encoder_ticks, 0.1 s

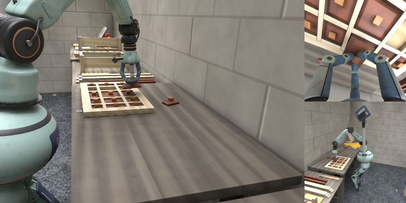R joints -45 39 90 -14 45 -30, 390 385 87, 6 -3 -100, 11 99 -3, 14, tips 0 -13 143, 15 7 144, -15 7 144. Torso joints 270. Base. Camera 125 -785 388, 29 90 -32, 96 -29 4
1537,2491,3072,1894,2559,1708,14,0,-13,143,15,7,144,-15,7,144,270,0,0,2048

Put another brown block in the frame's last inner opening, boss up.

1473,2506,3056,1883,2571,1755,0,0,-2,137,-14,-2,125,14,-2,125,270,0,0,2048
